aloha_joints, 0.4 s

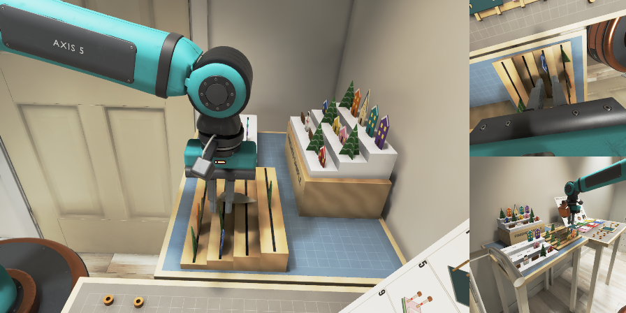R joints -13 5 99 1 76 -94, 686 151 113, -1 1 -100, -96 -29 0, 16. Camera 837 -243 475, -26 81 -53, 95 32 2
[-0.234, 0.090, 1.725, 0.011, 1.329, -1.638, 0.14]

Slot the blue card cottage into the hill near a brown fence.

[-0.206, 0.103, 1.744, 0.003, 1.288, -1.674, 0.14]
